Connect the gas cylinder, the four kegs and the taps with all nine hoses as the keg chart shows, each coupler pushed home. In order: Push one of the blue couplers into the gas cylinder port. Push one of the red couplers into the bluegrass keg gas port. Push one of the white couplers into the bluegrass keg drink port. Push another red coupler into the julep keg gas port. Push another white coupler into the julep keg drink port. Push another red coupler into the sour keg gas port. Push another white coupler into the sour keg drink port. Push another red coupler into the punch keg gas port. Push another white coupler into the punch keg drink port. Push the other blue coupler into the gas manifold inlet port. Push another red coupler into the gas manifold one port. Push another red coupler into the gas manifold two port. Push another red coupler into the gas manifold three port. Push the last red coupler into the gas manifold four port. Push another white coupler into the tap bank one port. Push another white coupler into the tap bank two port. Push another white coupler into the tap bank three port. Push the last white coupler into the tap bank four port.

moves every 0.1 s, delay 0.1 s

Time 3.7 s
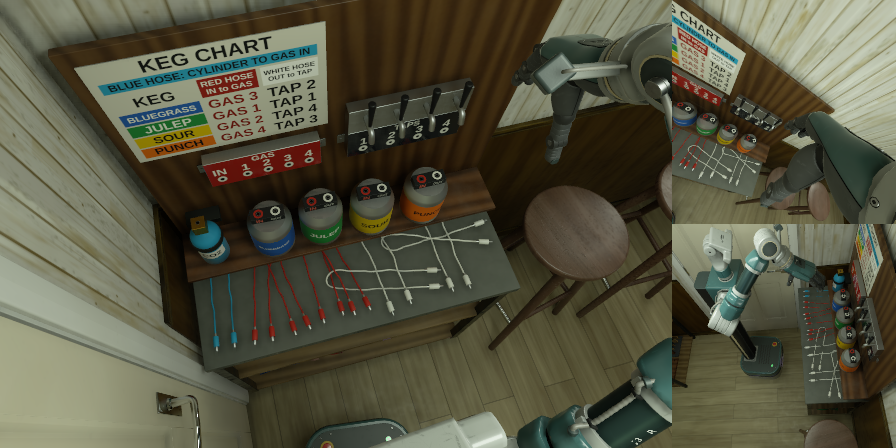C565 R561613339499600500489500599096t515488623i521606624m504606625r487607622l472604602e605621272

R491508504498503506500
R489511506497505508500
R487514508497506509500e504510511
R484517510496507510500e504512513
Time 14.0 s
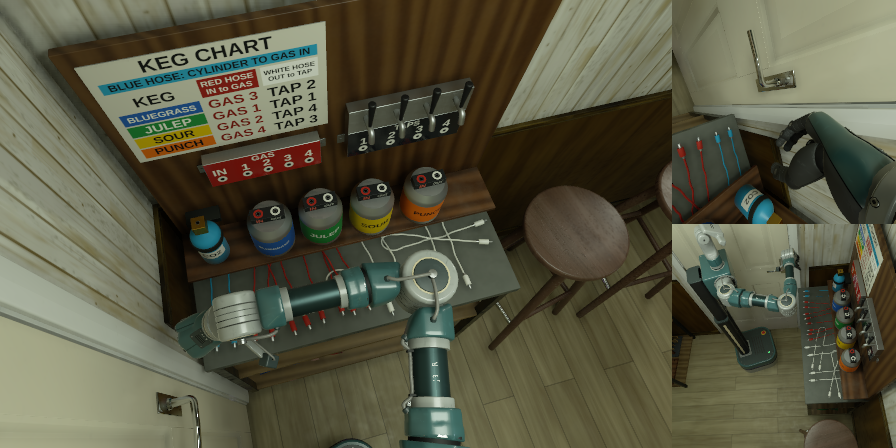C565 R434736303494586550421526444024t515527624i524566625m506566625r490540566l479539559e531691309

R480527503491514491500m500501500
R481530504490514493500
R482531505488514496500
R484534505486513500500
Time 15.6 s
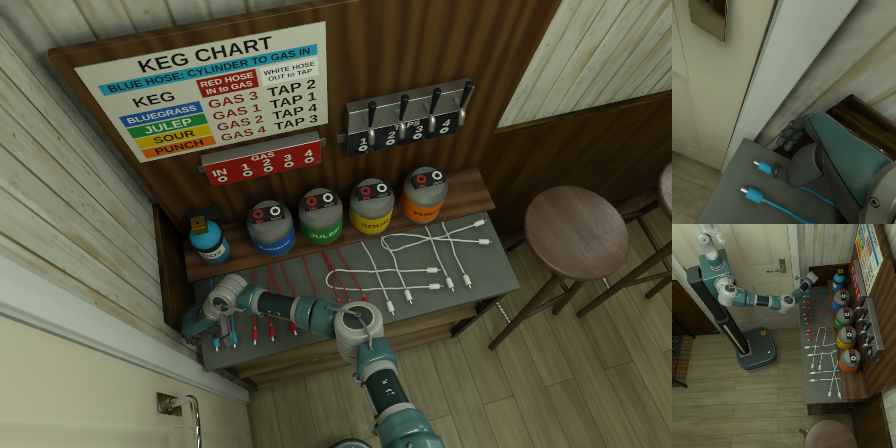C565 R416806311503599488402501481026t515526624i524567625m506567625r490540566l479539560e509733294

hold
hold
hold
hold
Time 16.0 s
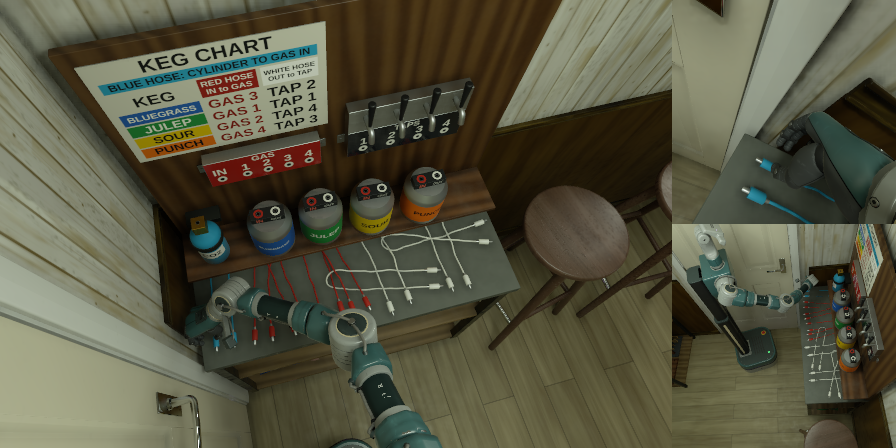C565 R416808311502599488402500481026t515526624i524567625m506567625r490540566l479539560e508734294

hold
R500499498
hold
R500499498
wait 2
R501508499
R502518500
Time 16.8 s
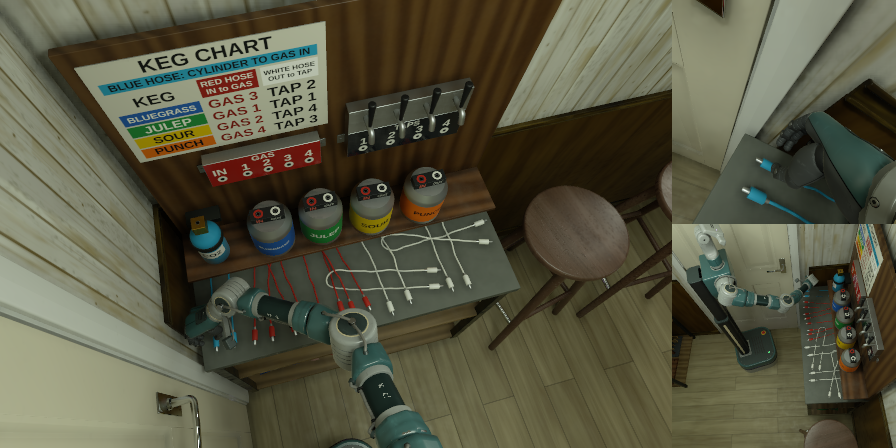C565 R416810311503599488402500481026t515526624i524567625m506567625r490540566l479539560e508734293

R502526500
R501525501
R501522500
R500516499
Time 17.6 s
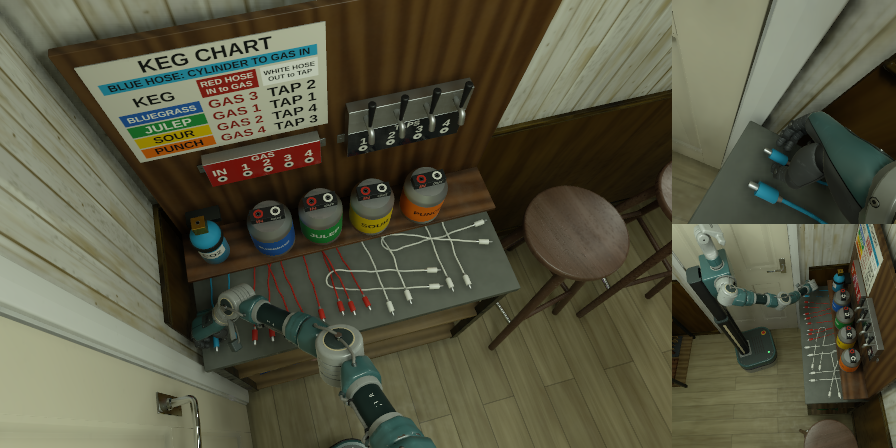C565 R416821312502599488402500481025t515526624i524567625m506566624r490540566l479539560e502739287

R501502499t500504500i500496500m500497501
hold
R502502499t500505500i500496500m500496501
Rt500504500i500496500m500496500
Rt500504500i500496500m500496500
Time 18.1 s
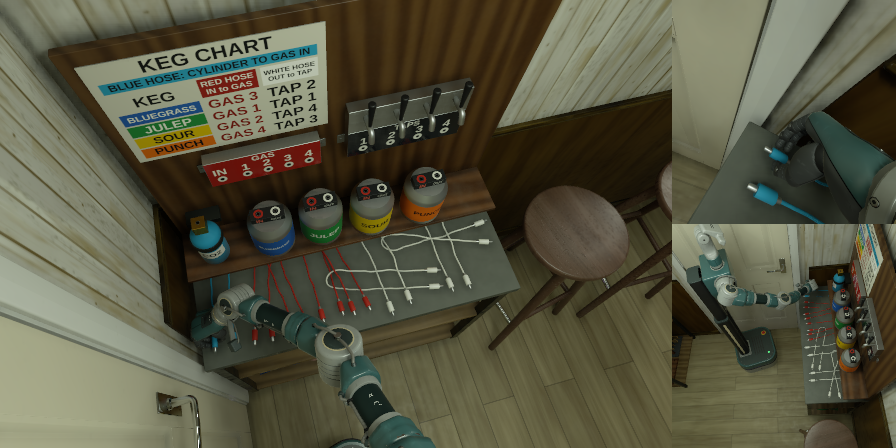C565 R416820312502599488402499481016t515531624i524562625m507563625r490540566l479539560e502739287

Rt500504500i500496500m500496500
Rt500499500i500501500m500496501
Rt500504499i499498500m500499500
Rt501515495i498493498m499495498r500500498l500501498
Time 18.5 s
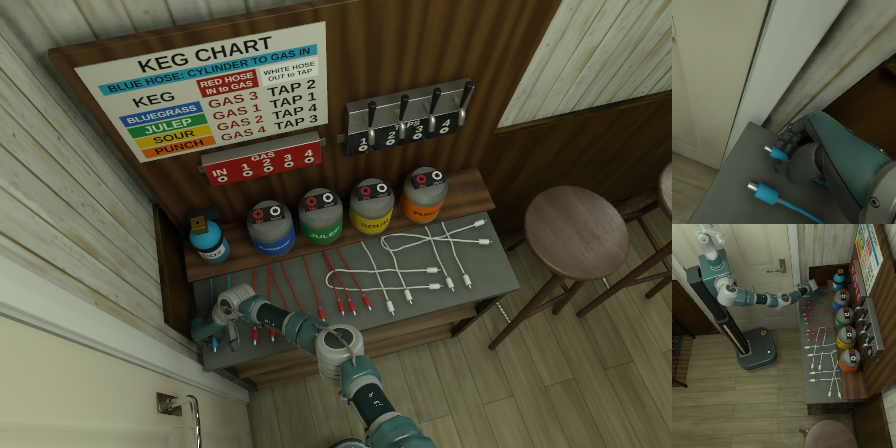C565 R416820312502599488402499481014t515532625i524561625m507560625r490540566l479539560e502739287

Rt502526490i498488496m499491495r500500497l500500497
Rt503527489i498486495m499488495
Rm499488495r500500497l501500497
Rr500500497
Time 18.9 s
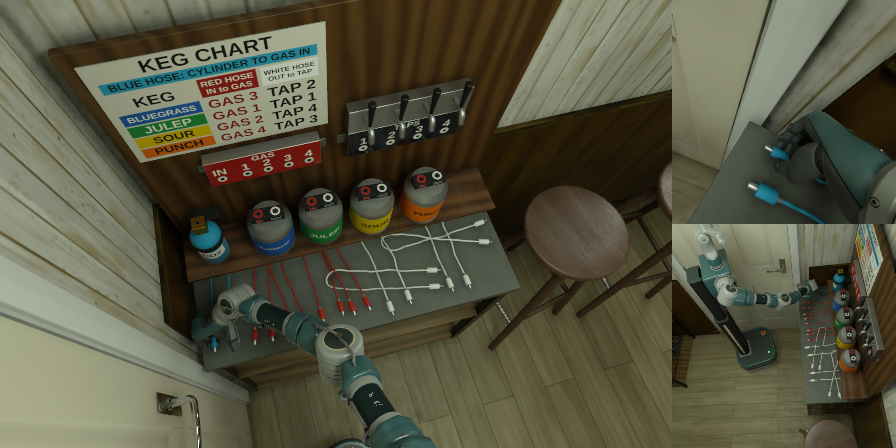C565 R416821312502599488402500481010t515535624i524560625m506560624r490540563l479539557e502739287

R502500499l501501498
R502491499500499500500r500500497l500500498
R503480500500498501500
R503467501501496505500i498486494r500501497l500500498
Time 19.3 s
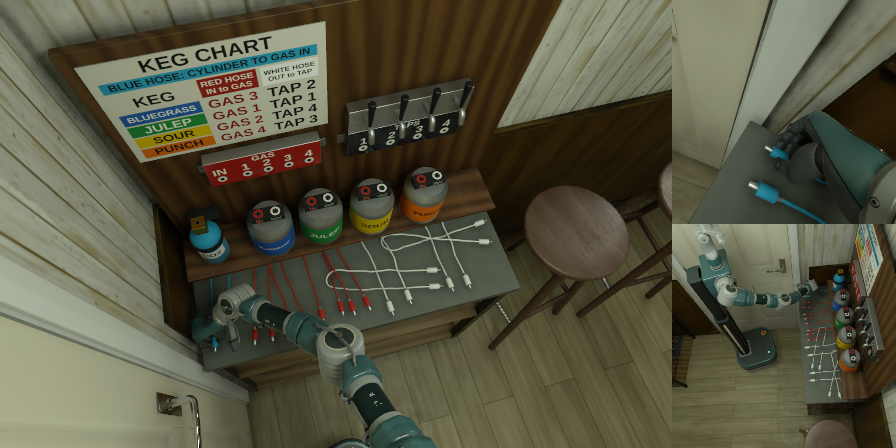C565 R416819312502599488402499480010t515535624i524560625m506560625r490540560l479540554e505738289

R505461502501493509500
R506462504500490512500
R507468505501489514500i497487495r499501498l500501499
R507474503503488515500
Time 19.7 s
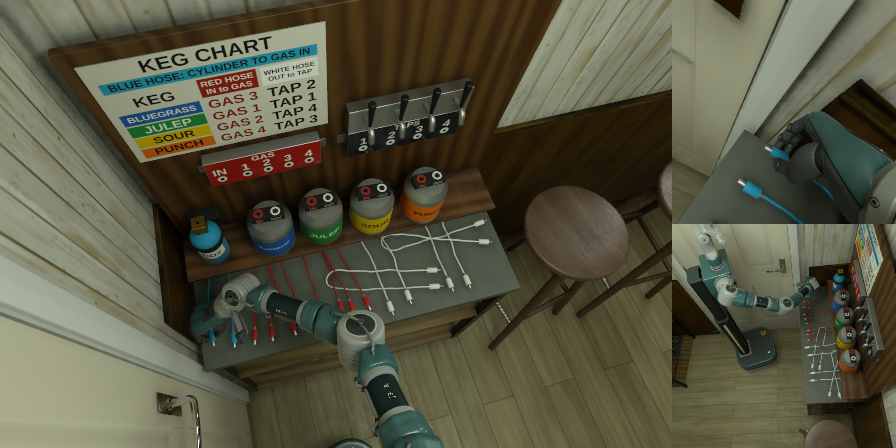C565 R418804314490599489406487470010t515535624i525559625m506560625r490541558l479540552e515736294

R507477502505488515500
R506479500508489515500r500502499l500501499
R506482499510491514500
R506483498512492514500
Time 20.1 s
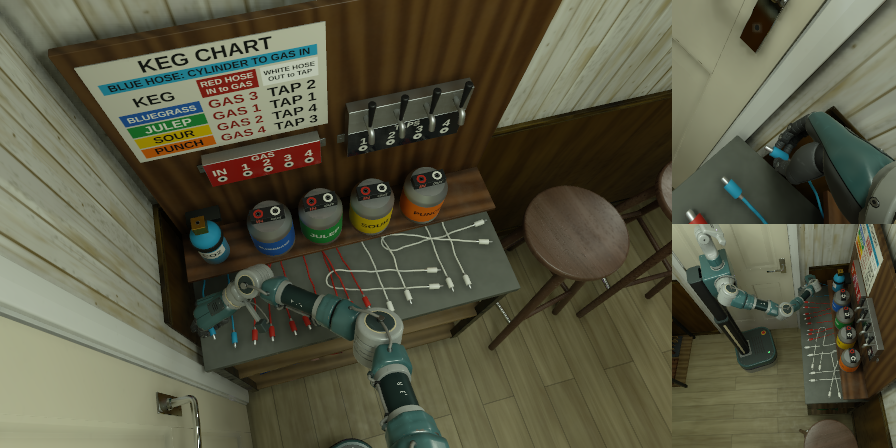C565 R420794315468595497418471452010t515535624i524560625m506560625r490543556l478541551e524738295

R506484497512492513500
R505485496513492513500
R505486496513492513500
R505487496514493513500
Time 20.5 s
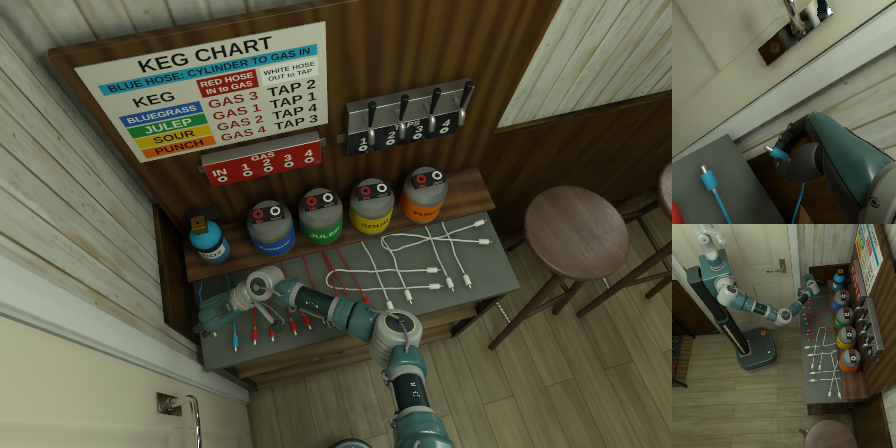C565 R422788315453588507428467439010t515535624i524560625m506560625r490543556l478541551e533740294

R505487496514494512500
R504488496514494512500
R504488496515494512500
R504487496515494512500
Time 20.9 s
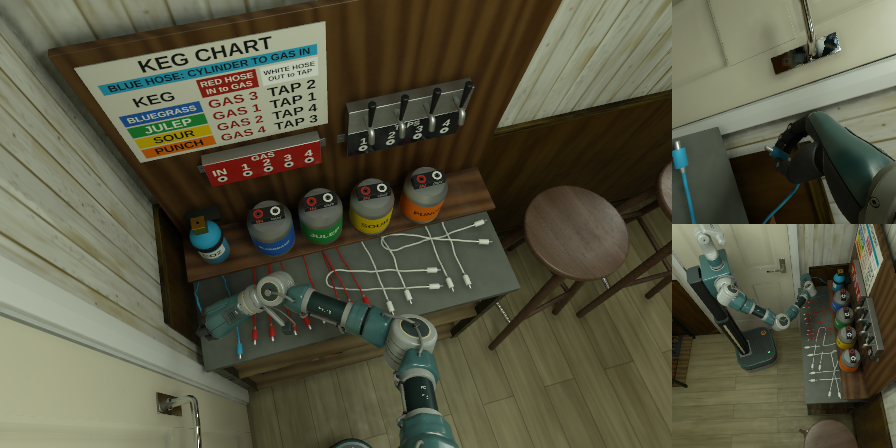C565 R423782314436574521441470425010t515535624i524560625m506560625r490543556l478541551e540743292

R505484497515494512500
R507480499515494512500
R509474500515493511500
R510468502515494510500
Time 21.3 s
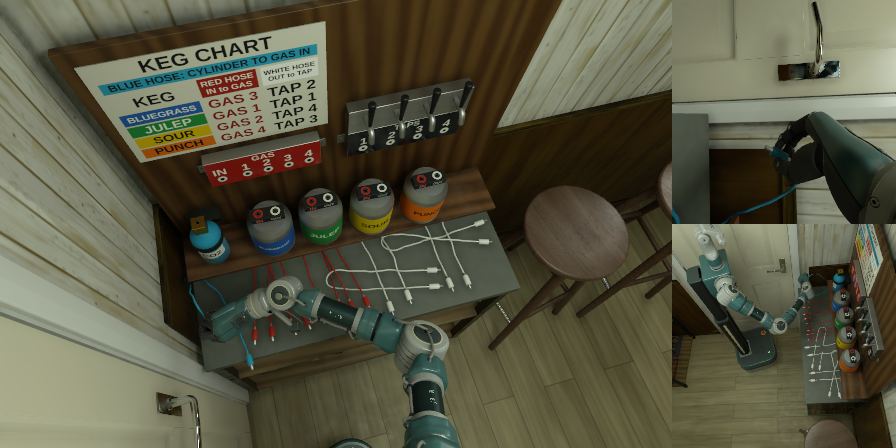C565 R426773314423557529453480414010t515535624i524560625m506560625r490543556l478541551e546745290

R510464503514494508500
R511462504512495506500
R511461505510495504500
R511461506508496503500
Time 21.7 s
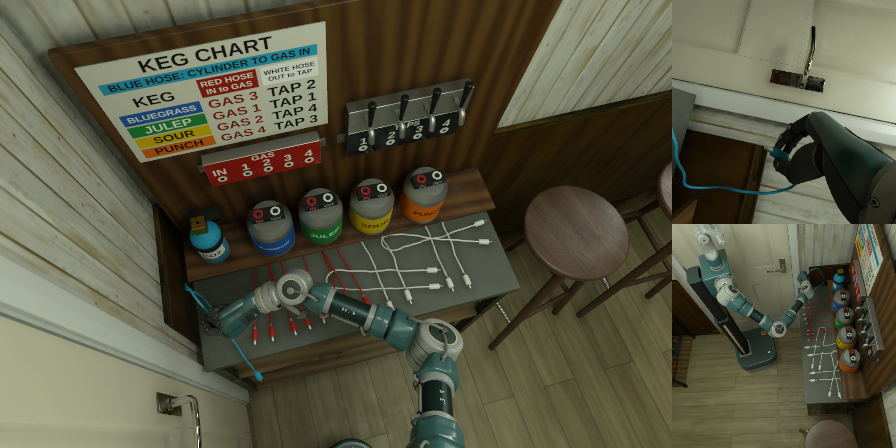C565 R430760316417546532460490409010t515535624i524560625m506560625r490543556l478541551e552740292

R511461507507496502500
R511460507506497501500
R511460507506497501500
R511461506506497500500
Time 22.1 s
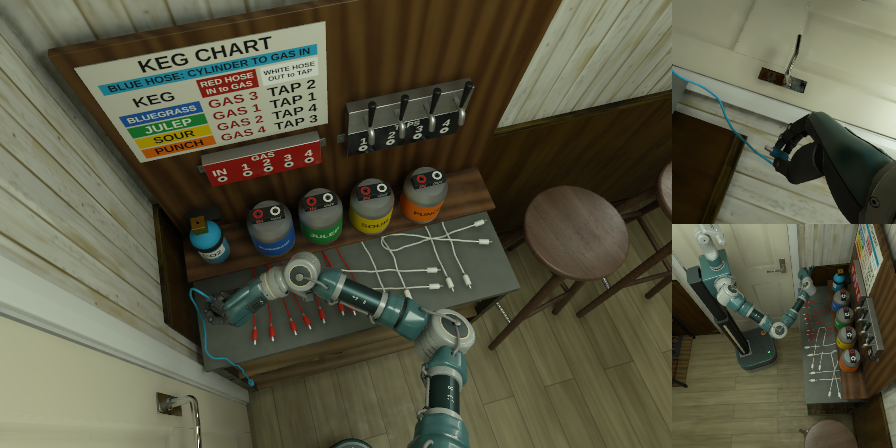C565 R434743320414540532465498406010t515535624i524560625m506560625r490543556l478541551e555733295

R511461507505497500500
R511460507504498499500
R511461507504498499500
R511461507504498499500m500488494
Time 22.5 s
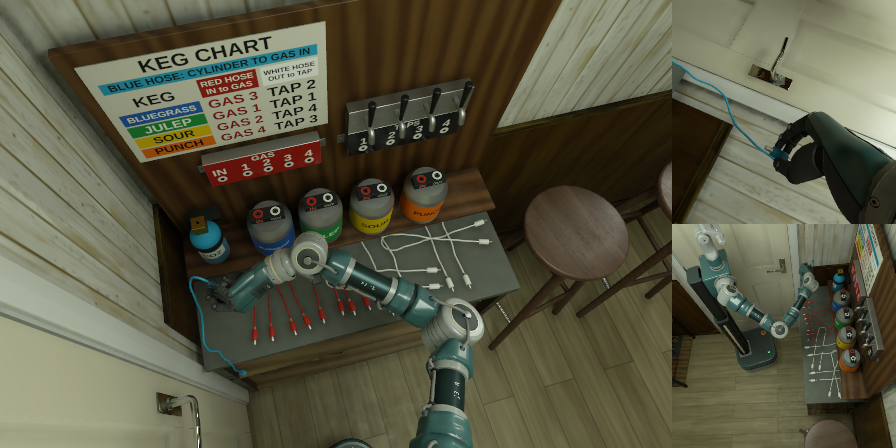C565 R439727323413539531468505405010t515535624i524560625m506560625r490543556l478541551e557725299

R511461508504499498500
R511460508503499498500
R510460507503499498500
R510460507503499498500
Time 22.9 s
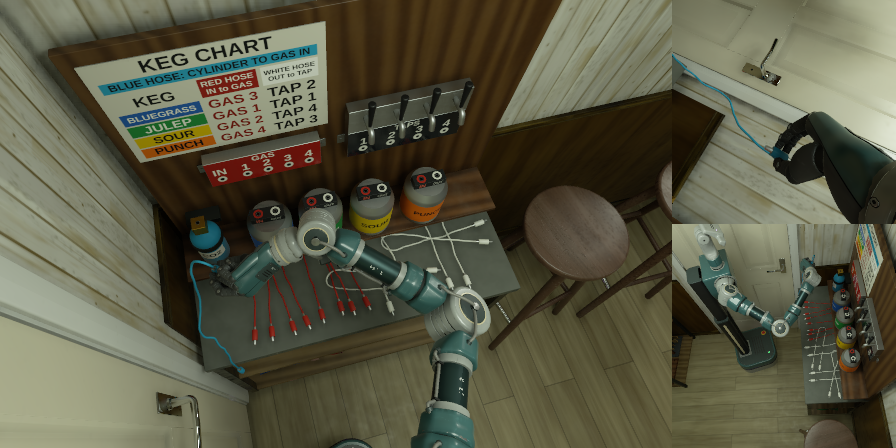C565 R444709327414540531471511405010t515535624i524560625m507560625r490543556l478541551e557716302

R511460508503499497500
R511460508503499497500
R511460508502499497500
R510461507502499497500
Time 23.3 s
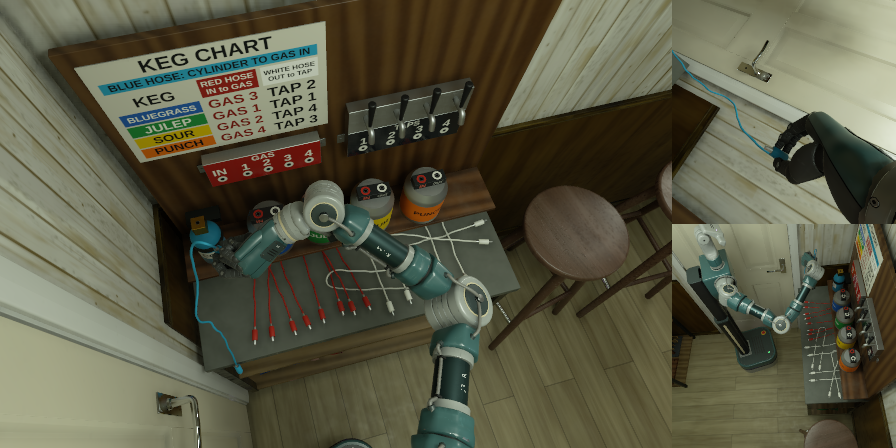C565 R449695330415542532472515405010t515535624i524560625m507560625r490543556l478541551e555707305

R510461508502499497500
R510460508502499497500
R511460508502500497500
R510462507502500496500
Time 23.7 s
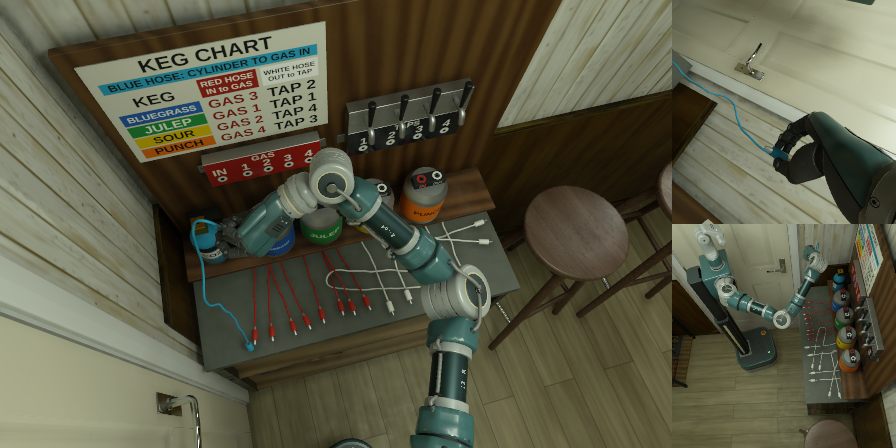C565 R454677335416545532474519405010t515535624i524560625m507560625r490543556l478541551e551696307

R509466506502500497500
R505479503501500498500
R502492500
hold
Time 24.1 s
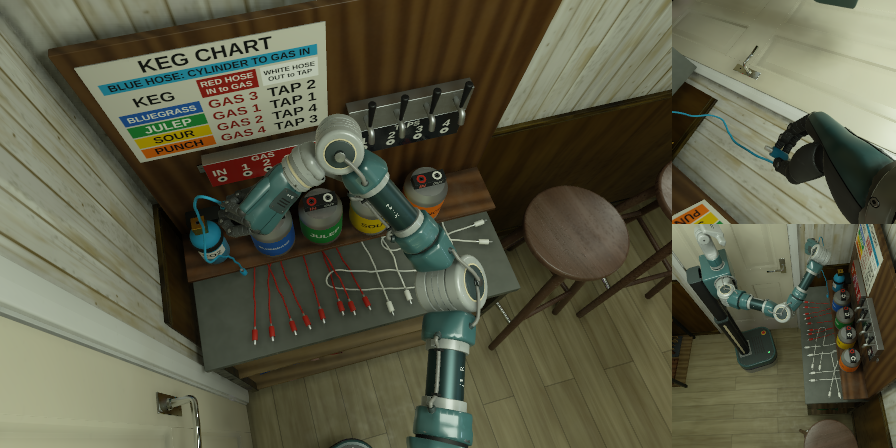C565 R457668337418547532475521405010t515535624i524560625m507560625r490543556l478541551e548689308

hold
hold
R499499497
R499500497
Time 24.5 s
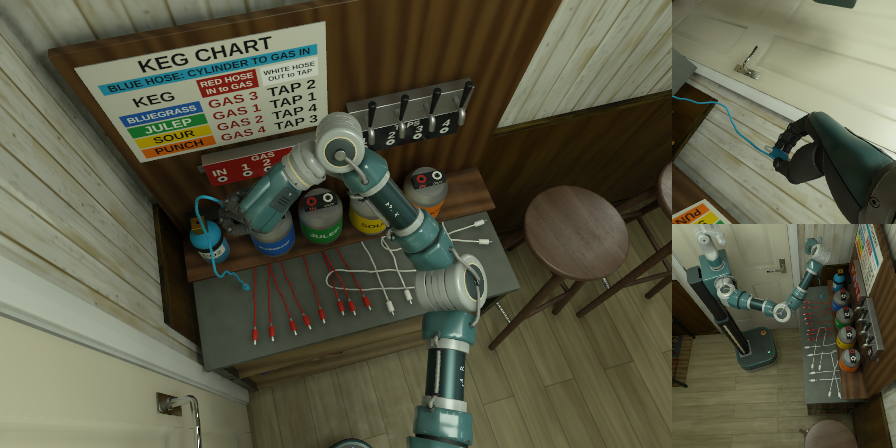C565 R457668337418547532475521405010t515535624i524560625m507560625r490543556l478541551e548689308

R499500497m498487494
hold
hold
hold
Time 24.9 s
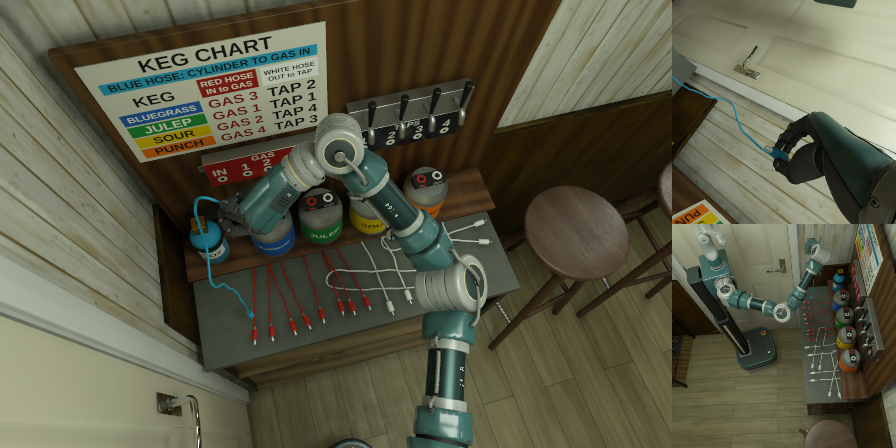C565 R457668337418547532475521405010t515535624i524560625m506560625r490543556l478541551e548689308

hold
hold
hold
R503499485502498501500t504524490
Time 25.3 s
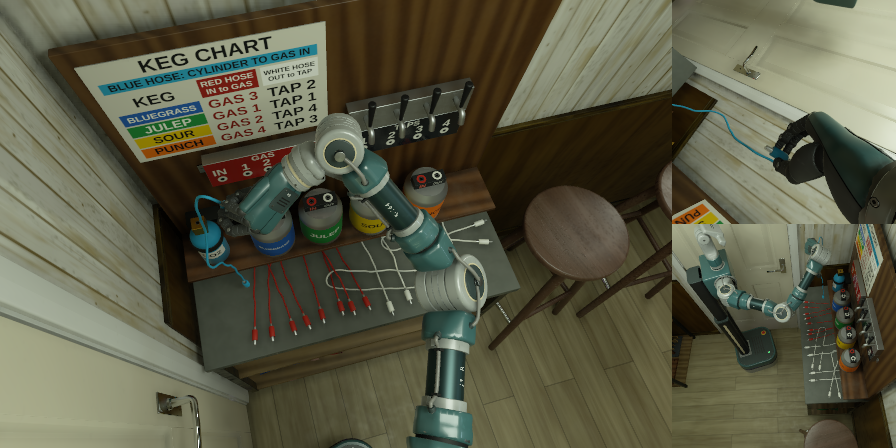C565 R457668337418547532475521405010t515535624i524560625m506560625r490543556l478541551e548689308

R506498470503497502500
R510498458504496503500t503522491i498488495m499489494
R511499452504495504500i498488496
R511502449505495504500t502521492
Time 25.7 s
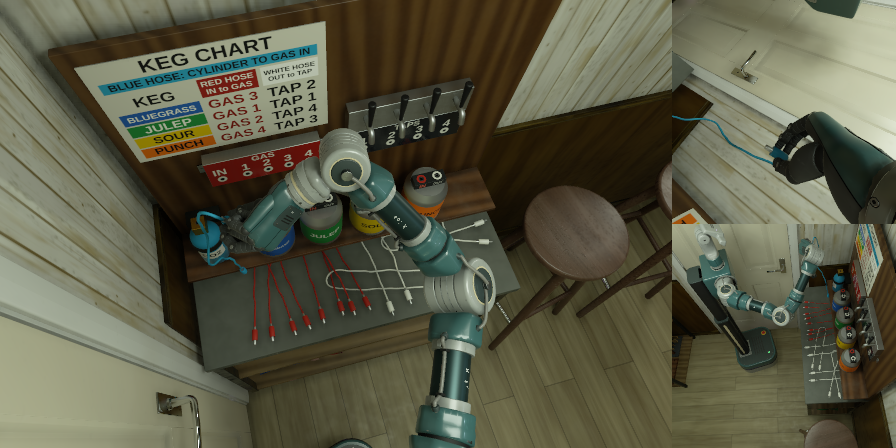C565 R460668322415543530479525406010t516534624i524560625m506559624r490543556l478541551e556693306

R511504449504495504500i498489496m500490495
R511507450504495504500
R511509451504494504500
R510514452504494504500e522516490
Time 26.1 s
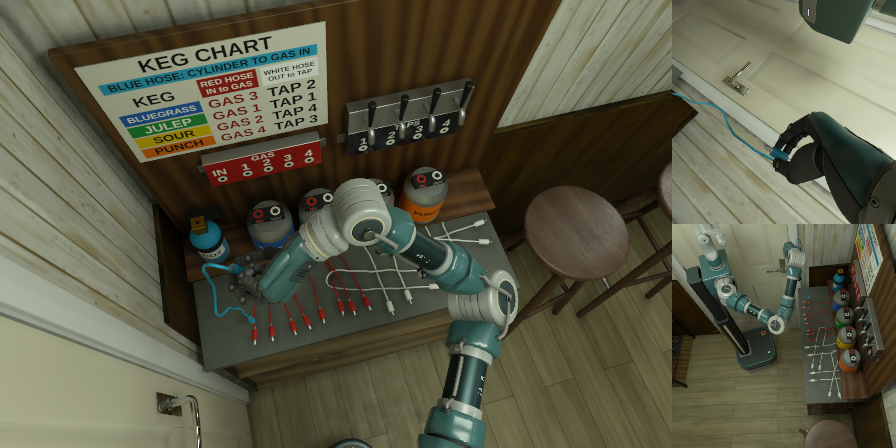C565 R464670304411537528483530406010t516534624i523560625m506559624r490543556l478541551e566697302

R510519453504494505500
R509526457503495505500
R509532462503496505500
R507540470502496505500
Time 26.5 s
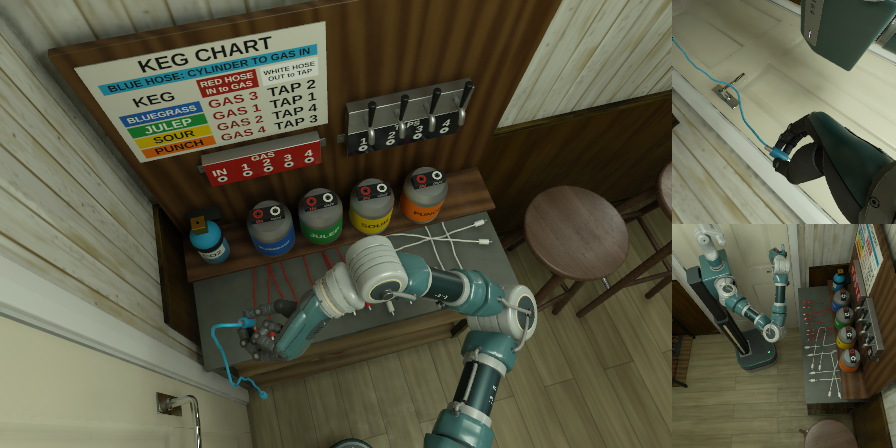C565 R467679286407529523487534407010t516534624i523560625m506559624r490543556l478541551e577704296

R505545478501497504500
R502548488500498504500
R500549495499499503500
R498551502498499503500
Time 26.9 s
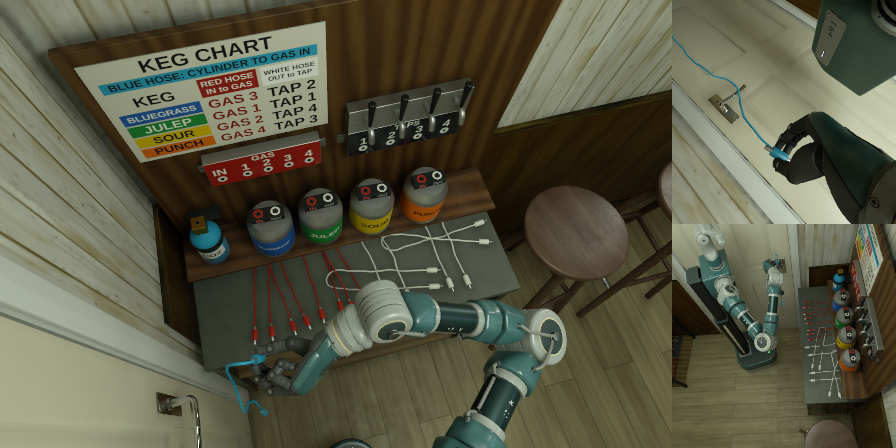C565 R469697279405523520488535407010t516534624i523560625m506559624r490543556l478541551e589710286

R495550506498500503500
R491548512498502503500
R487544517498504503500
R483540522497505503500
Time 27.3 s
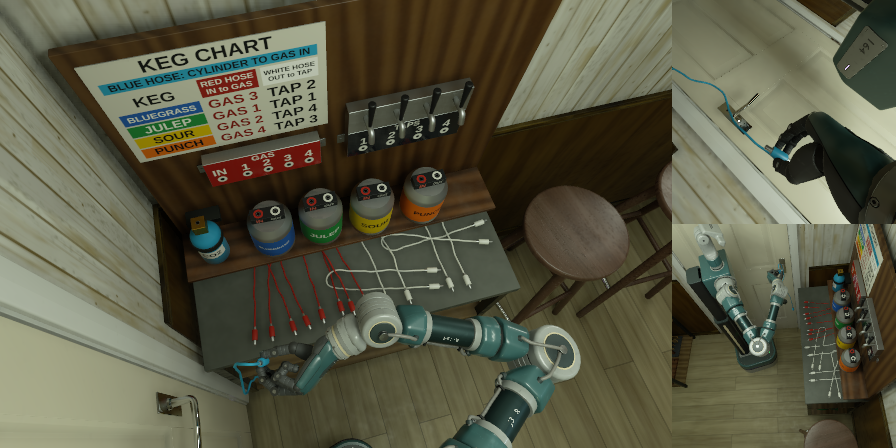C565 R467717283404519521486531406010t516534624i523560625m506559624r490543556l478541551e591717281

R479534527496506504500
R474526531495508504500t501521492m499491495
R472520534495509503500
R470512536496509503500
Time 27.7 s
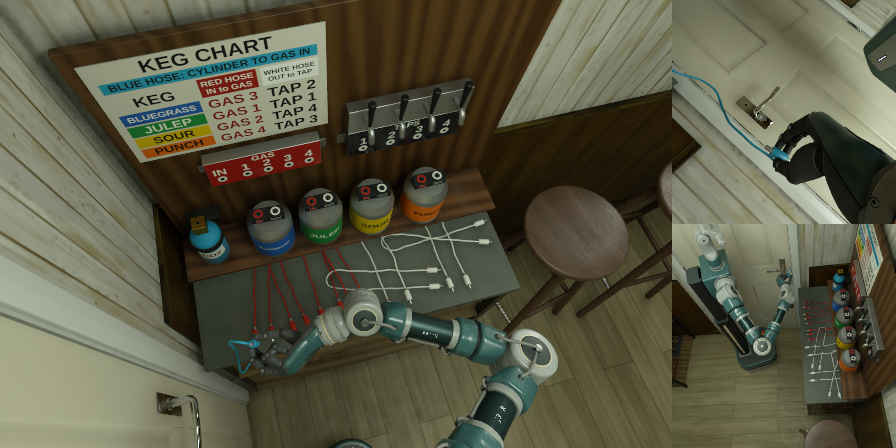C565 R458730296405515528476524406010t515534624i523560625m506559624r490543556l478541551e583729283

R469506537496509503500
R468501537496510503500
R468498537495510503500
R469496537495510503500
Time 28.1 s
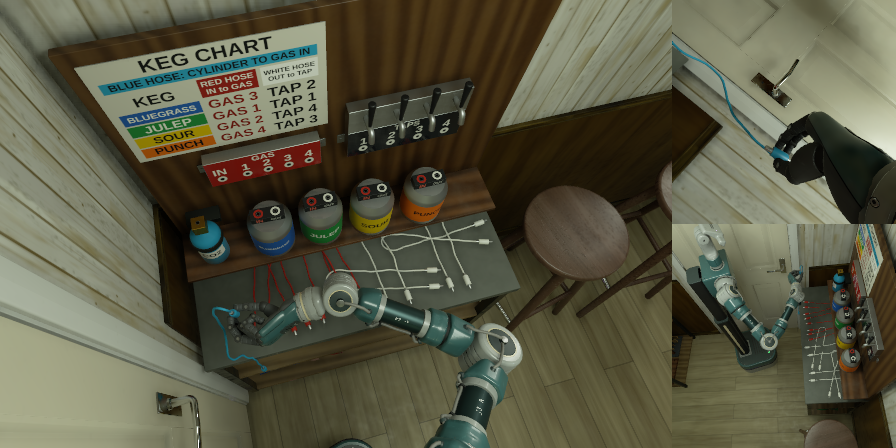C565 R446733312409513540463517409010t515534624i523560625m506560624r490543556l478541551e570735288

R469494537496511503500
R469494537496511503500
R469494538496510503500
R470495538496510503500
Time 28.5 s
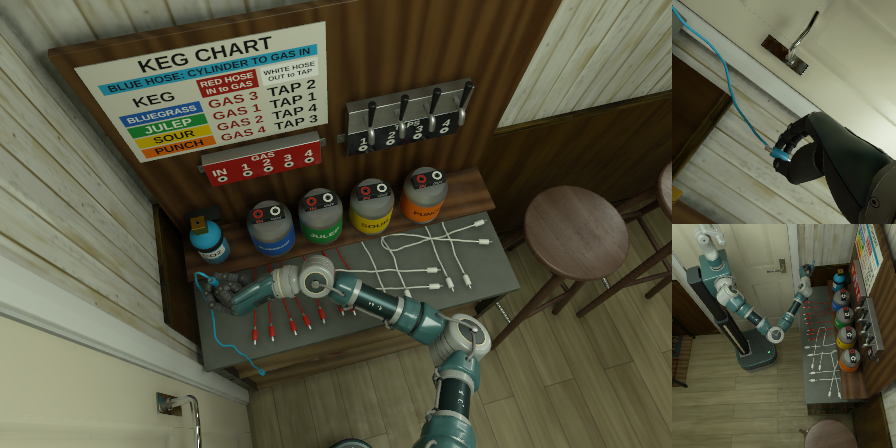C565 R432731331416512552448508415010t515534624i523560625m506560624r490543556l478541551e556736293

R471495539497511503500
R472496540497511503500
R473497541497511502500
R476499542497512502500
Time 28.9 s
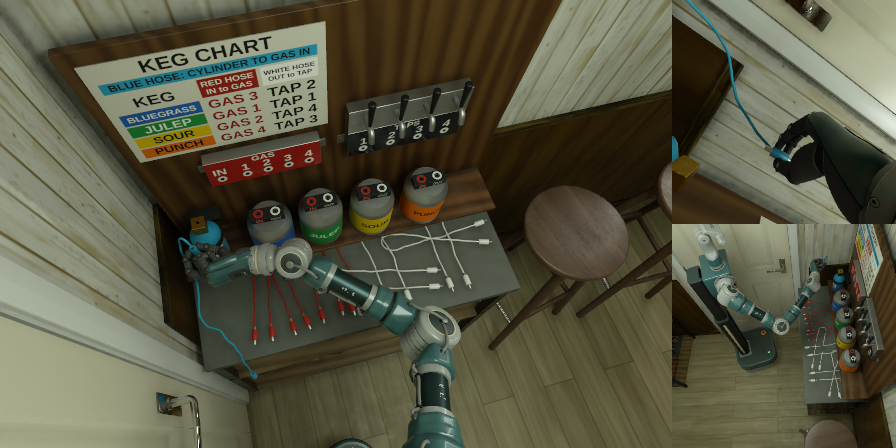C565 R422730346423512562438503422010t515534624i523560625m506560624r490543556l478541551e541736297

R480502543498513502500
R486512540499512501500
R491521535500511500500
R496527523500507500500
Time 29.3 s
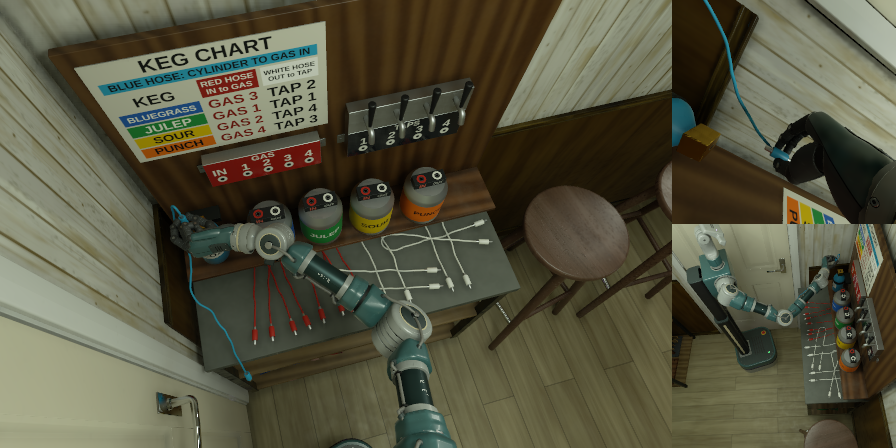C565 R415735366435512575425500434010t515534624i523560625m506560624r490543556l478541551e528735297

R499526511501504500500
R500516502
R500505499
hold
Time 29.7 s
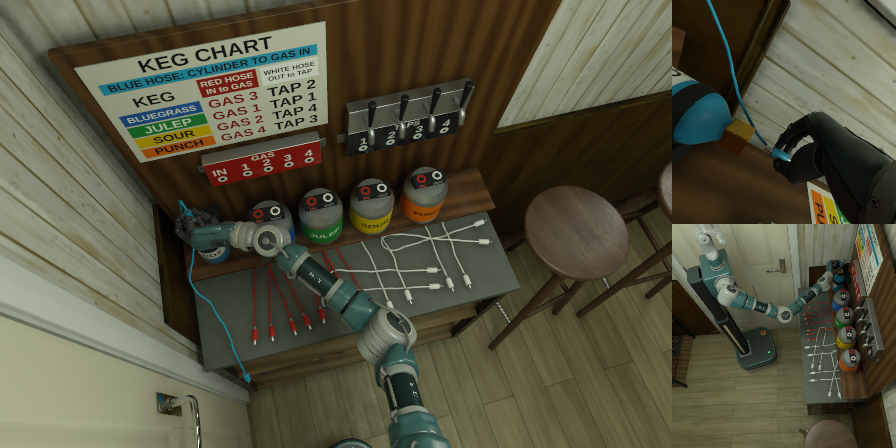C565 R415743369437512577423500437010t515534624i523560625m506560624r490543556l478541551e525738295

hold
hold
hold
R500498499
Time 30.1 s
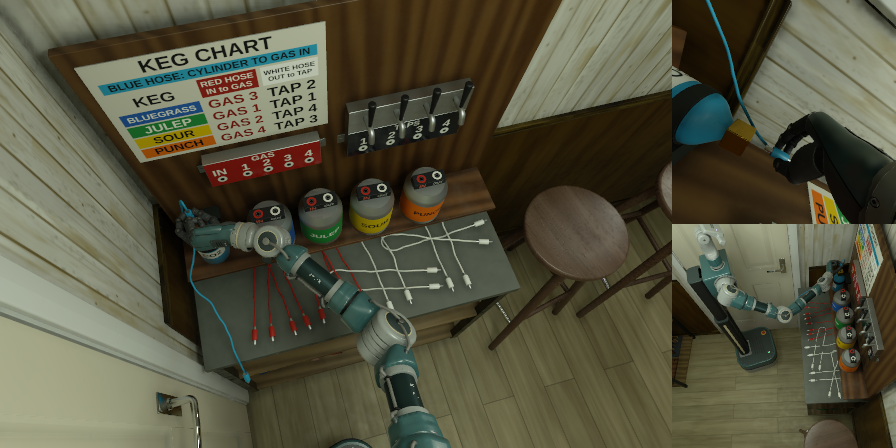C565 R415743370437512577422500437010t515534624i523560625m506560624r490543556l478541551e525738295

hold
R500498499
hold
hold
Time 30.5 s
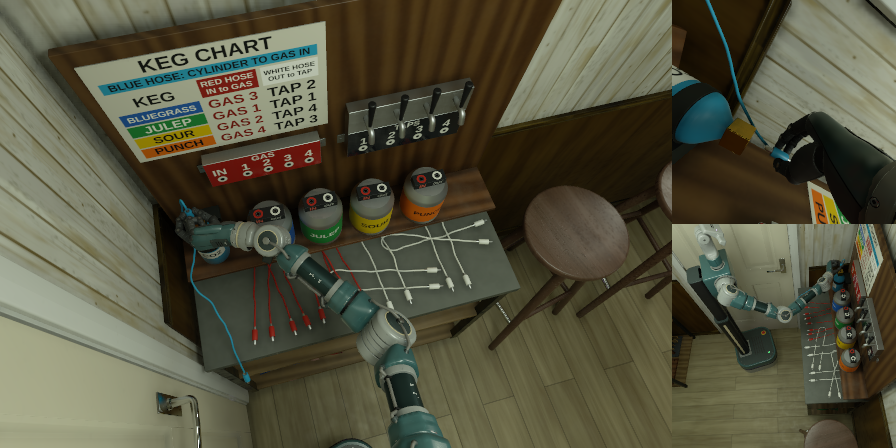C565 R415742370437512577422500437010t515534624i523560625m506560624r490543556l478541551e525738295

Rm500491497
hold
hold
hold
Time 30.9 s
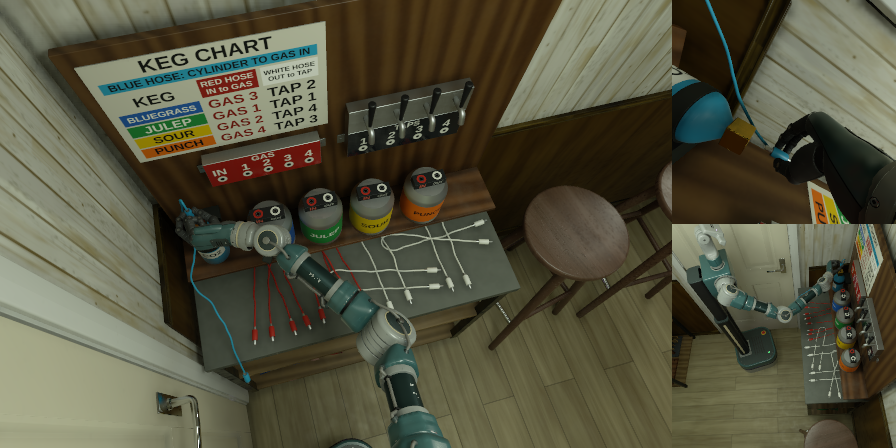C565 R415742370437512577422500437010t515534624i523560625m506560625r490543556l478541551e525738295

hold
hold
R501502499
R502506499500500499500
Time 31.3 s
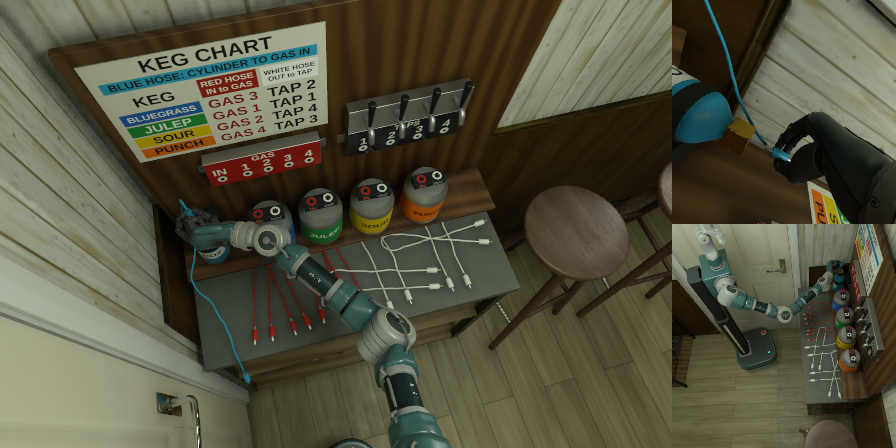C565 R415742370437512577422500437010t515534624i523560625m506560625r490543556l478541551e525738295

R503509499
R503509499
R502509498
R500508498
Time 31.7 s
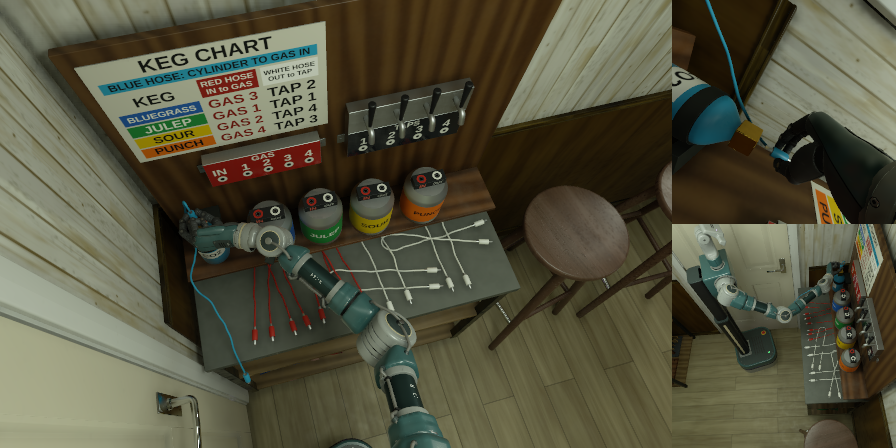C565 R416747370437513577422501437010t515534624i523560625m506560625r490543556l478541551e525740294

R499508498
R499508498
R500509498499500501500t502520493m499490495
R501508499
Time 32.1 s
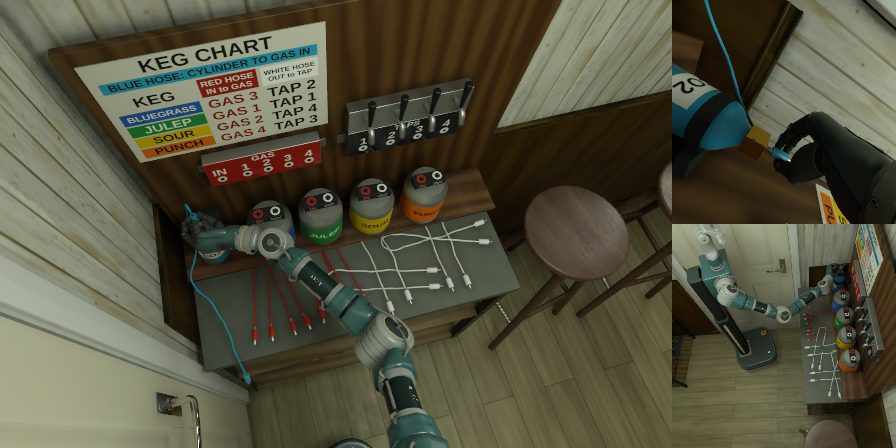C565 R416750370437512577423501437010t514534624i523559625m506560625r490543556l478541551e523741293

R501507498499500501500
hold
R500504499
hold
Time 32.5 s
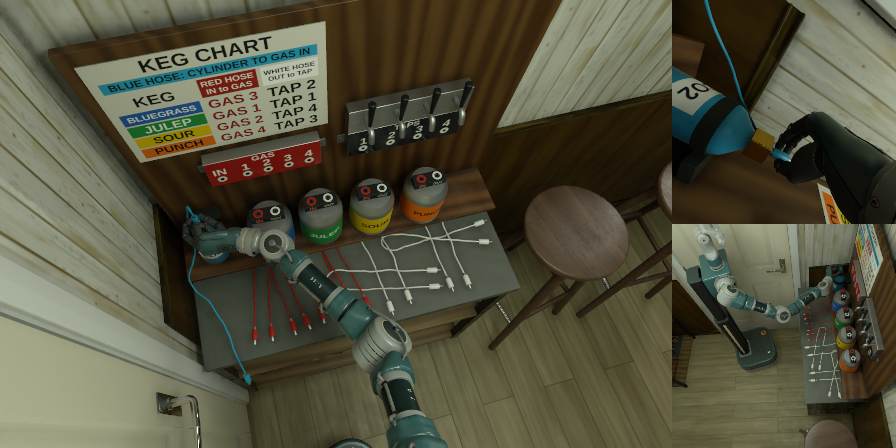C565 R416751370437512577423498437010t513534624i523559625m505560624r490543556l478541551e523742292

hold
hold
R500502499t503513496i499494498m500494497
R500501499t500502500i500499500m500499500
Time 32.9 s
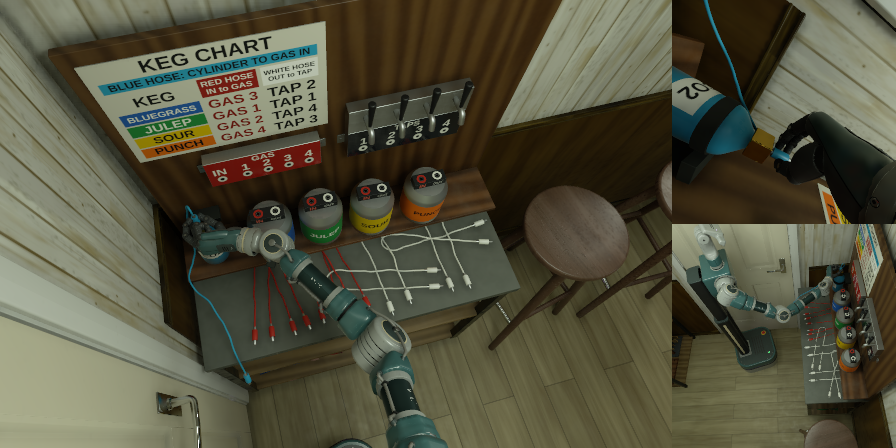C565 R416751370437512577423498437011t513534624i523559625m505560624r490543556l478541551e522742292

R500500498t500499500i500501500m500501500
R500499498499500499500t500499500i500501500m500501500
R500496499494499498500t500498500i500502500m500502500
R500491499488498497500t500498500i500503500m500502500
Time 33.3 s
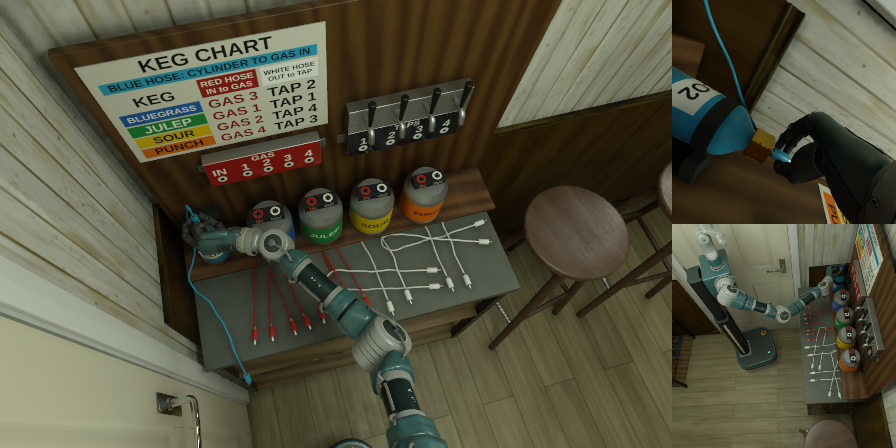C565 R416751370437516576423497436015t513531624i523561625m505562625r490543556l478541551e523741293

R500488500483497496500t500498500m500502500
R500489500482497495500t501498500r500499501l500499501
R499489500481497495500r500499502l501498503
R499490500481497495500t502499500m501501500r500498506l501498505
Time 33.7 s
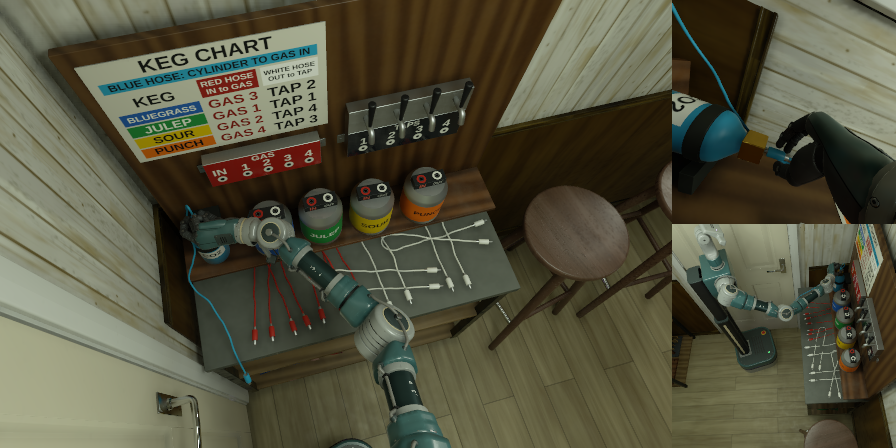C565 R416749371436534568425487436019t513529624i523564625m506563625r490543556l478541551e523732299

R499489501482497495500i500501500r500499504
R500490501482497495500r500499506
R500489501482497495500m500501501r500499505l500500502
R499491500483497495500
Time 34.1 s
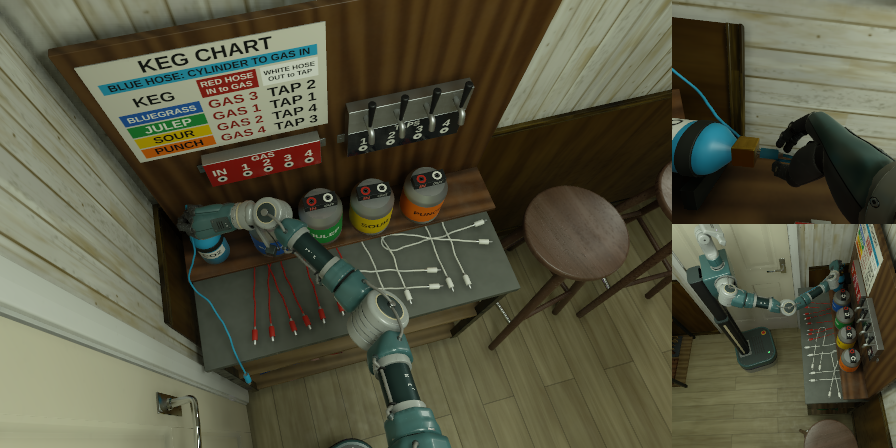C565 R416745371436557552426473438021t515529624i523565625m506564625r490541564l479539556e517722302

R499493499489499497500l500500502
Rr500500501
Rl500500502
R501499498500500500500
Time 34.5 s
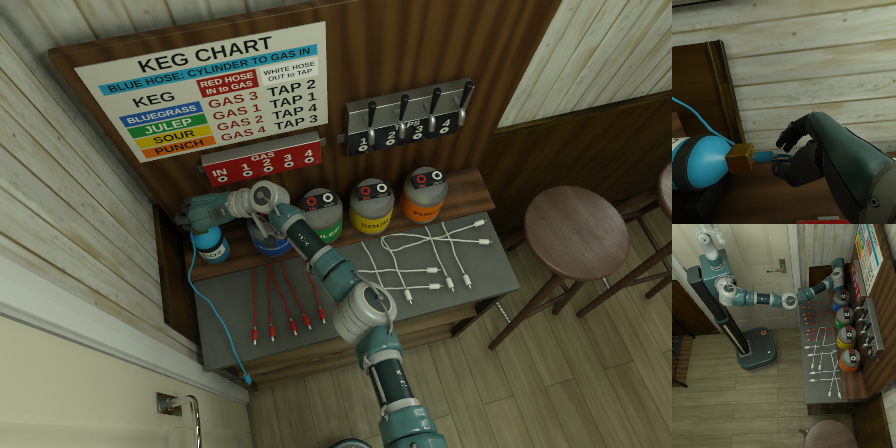C565 R416744371437563545426469440021t515529624i523565625m506565626r490540566l478539558e513718303

hold
hold
hold
hold
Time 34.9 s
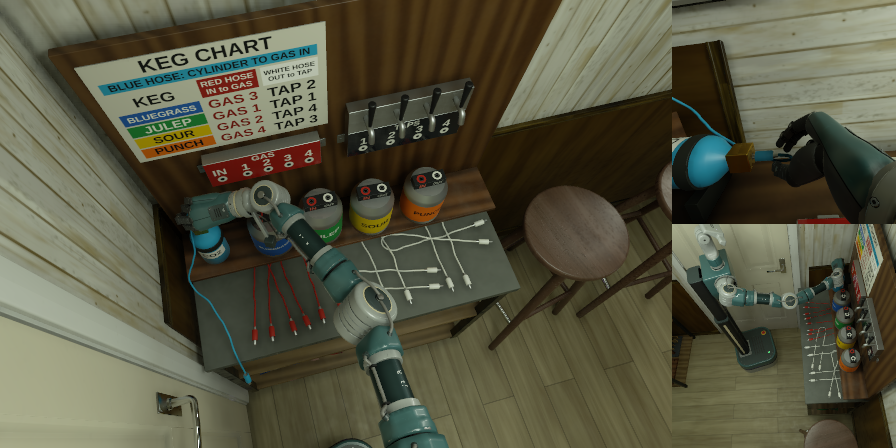C565 R416744371437564545426469440021t515529624i523565625m506565626r490540566l478539559e513718303

R500499497
R500499496
hold
hold
hold
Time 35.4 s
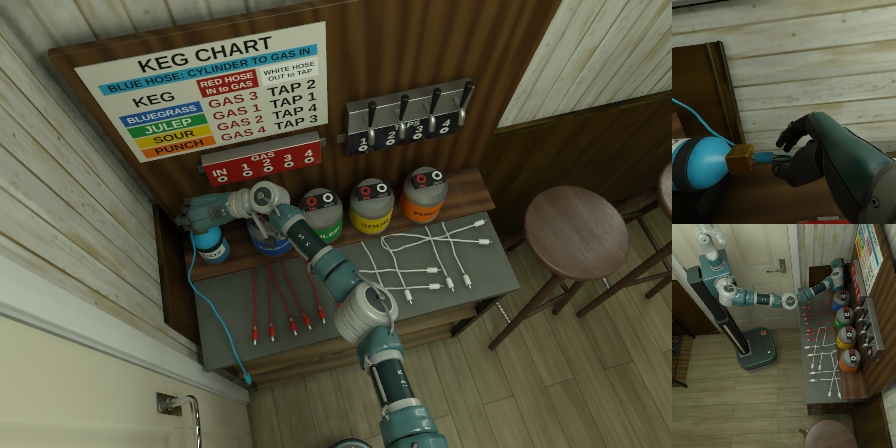C565 R416744371437564545426469440021t515529624i523565625m506565626r490540566l478539559e514718303

Rt500505500i501496500m500494500
hold
Rt500505500i500495500m500494500
Rt500505500i500495500m500494500
Rt500505500i500495500m500494500
